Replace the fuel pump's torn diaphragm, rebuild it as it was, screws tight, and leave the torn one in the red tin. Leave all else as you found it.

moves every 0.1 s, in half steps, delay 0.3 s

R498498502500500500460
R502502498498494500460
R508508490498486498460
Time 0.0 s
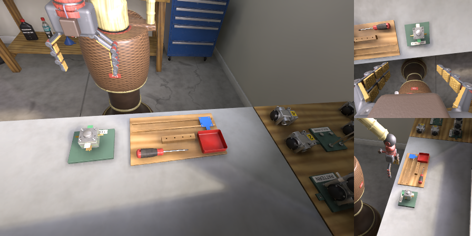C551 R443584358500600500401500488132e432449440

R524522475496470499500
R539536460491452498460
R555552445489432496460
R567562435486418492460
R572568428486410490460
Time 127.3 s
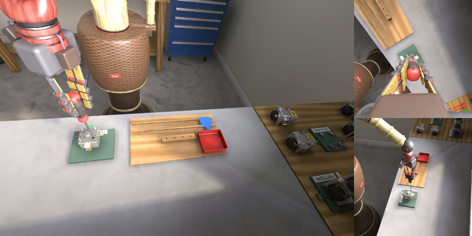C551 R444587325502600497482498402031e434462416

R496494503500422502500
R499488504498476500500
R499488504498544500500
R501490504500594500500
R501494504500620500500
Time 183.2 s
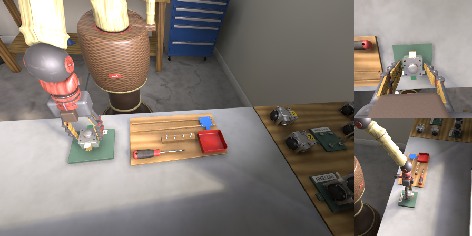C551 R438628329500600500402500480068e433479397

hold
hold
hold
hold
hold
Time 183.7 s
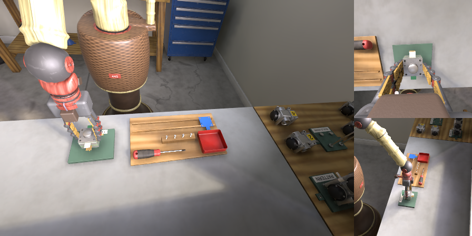C551 R438628329500600500402500480056e433479397

hold
R498490502
R498482502
R498472502
R498468502
R498464502
R498464502
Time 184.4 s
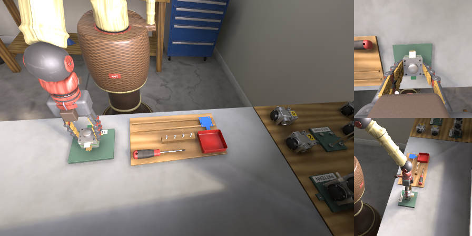C551 R438627329500600500402500480055e433478398

R498466502
R498470500
R498482500
Re502496489
hold
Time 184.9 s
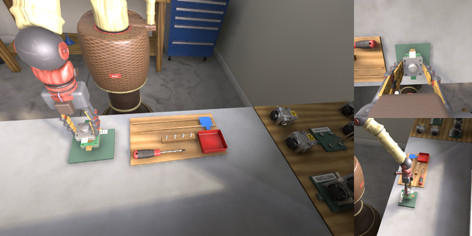C551 R438619329500600500402500480055e432474402

hold
R512494508
R527492513
R551492525
R575492533
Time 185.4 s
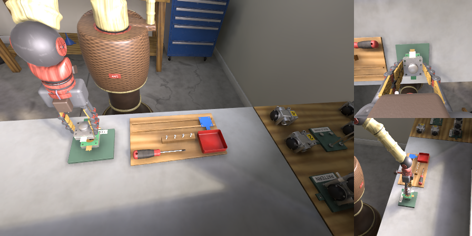C551 R438618329500600500402500480055e432473402

R597496541
R608498545
R610502547
R611506549
R609510549
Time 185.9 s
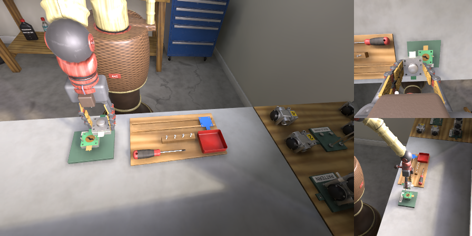C551 R453617335499600500402499480055e440471405

R608512547
R610514547
R610514547
R610514547500502498500
R604516544
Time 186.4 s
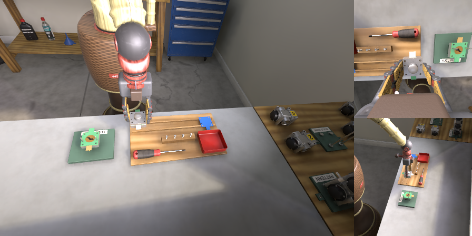C551 R479620346499600500402499480055e455471410

R579532534
R549548524
R520554511
R505546503
R498530500
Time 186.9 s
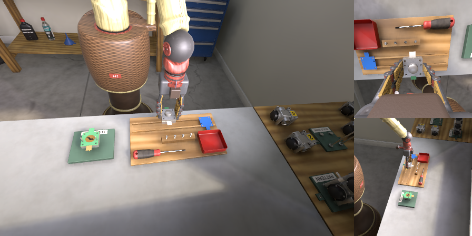C551 R508626358499600499402499481055e470475413

R496518503
hold
R498500502
hold
hold
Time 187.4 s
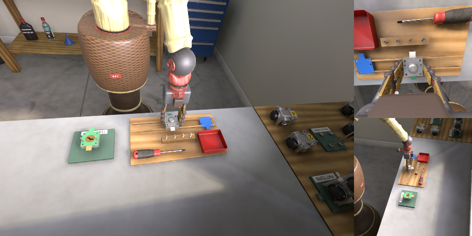C551 R511637359500600500402500481055e474482409

hold
R496500501500500500513
hold
hold
hold
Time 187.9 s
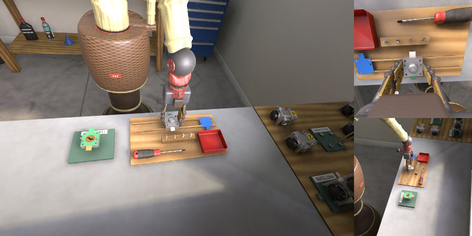C551 R511637359500600500402500481055e474482409

hold
R498498502
hold
R498488502
R498476502500500500460
